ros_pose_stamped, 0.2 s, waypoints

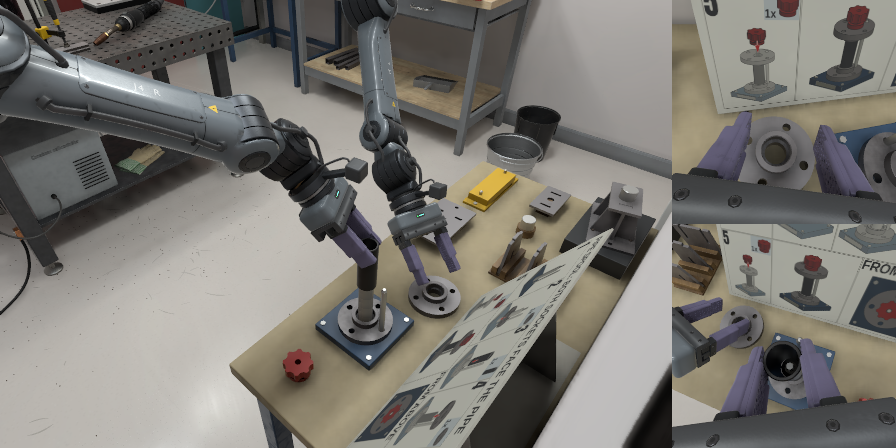R 482 12 196, 56 29 -77, 48 -88 1, 33. L 535 156 74, 74 -27 -61, -33 -94 1, 62. Base. Camera 807 -398 689, -53 55 -64, 73 68 -1
right_pose: {position: {x: 0.4816, y: 0.0120, z: 0.1956}, orientation: {x: -0.913, y: -0.233, z: -0.327, w: 0.076}}
right_gripper: {position: 0.0330}
left_pose: {position: {x: 0.5350, y: 0.1559, z: 0.0735}, orientation: {x: 0.885, y: -0.150, z: 0.434, w: 0.079}}
left_gripper: {position: 0.0622}
base: {forward: 0.0000, left: 0.0000, turn_left: 0.000}

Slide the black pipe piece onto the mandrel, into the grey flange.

right_pose: {position: {x: 0.4818, y: 0.0120, z: 0.1633}, orientation: {x: -0.914, y: -0.232, z: -0.322, w: 0.078}}
right_gripper: {position: 0.0001}
left_pose: {position: {x: 0.5348, y: 0.1567, z: 0.0500}, orientation: {x: 0.887, y: -0.150, z: 0.431, w: 0.074}}
base: {forward: 0.0000, left: -0.0005, turn_left: 0.000}
